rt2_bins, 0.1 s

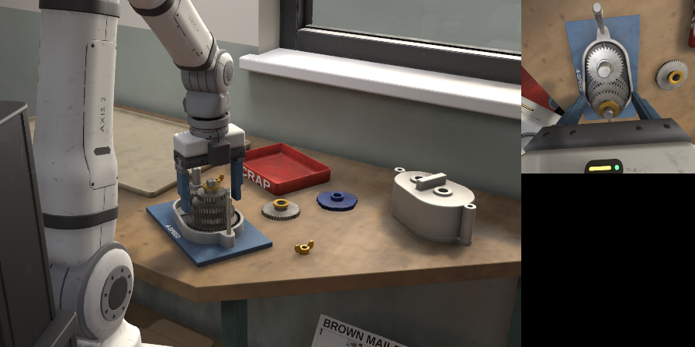R 436 -71 72, 0 0 -100, 65 -76 0, 85. Camera -571 -336 573, 90 16 -40, 18 -98 0

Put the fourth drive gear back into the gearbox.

0 128 128 130 128 128 128 59
